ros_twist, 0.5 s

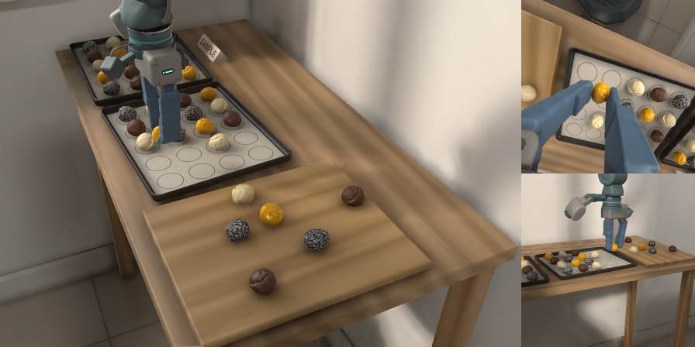R 531 190 75, -1 -1 -100, -8 100 -1, 26. Camera 353 -584 555, 34 73 -59, 91 -42 0

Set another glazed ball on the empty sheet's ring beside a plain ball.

twist: {linear: {x: -0.014, y: 0.021, z: -0.029}, angular: {x: 0.00, y: 0.00, z: -0.02}}
gripper: {position: 0.024}
